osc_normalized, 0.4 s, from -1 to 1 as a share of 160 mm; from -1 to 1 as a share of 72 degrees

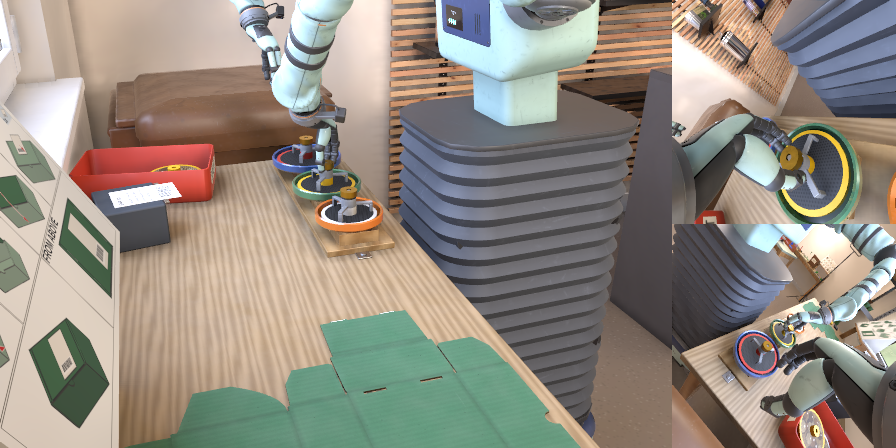R 381 -349 192, 0 0 -100, -13 99 0, 42, tips 13 12 104, 20 67 105, 5 66 105. L 341 -58 88, 0 0 -100, 57 82 0, 37, tips 13 -14 104, 20 -64 106, 5 -64 105. Base. Camera 671 1127 529, -25 -87 -42, -96 29 -2

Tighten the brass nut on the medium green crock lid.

[-0.002, -0.002, 0.000, 0.000, 0.000, 0.000, -0.05, 0.000, 0.000, 0.000, 0.000, 0.000, 0.000, 0.000, 0.000, 0.000, 0.000, -0.009, 0.003, 0.002, 0.000, 0.641, 0.07, 0.000, 0.000, 0.000, 0.000, 0.000, 0.000, 0.000, 0.000, 0.000, 0.000, 0.000, 0.000]
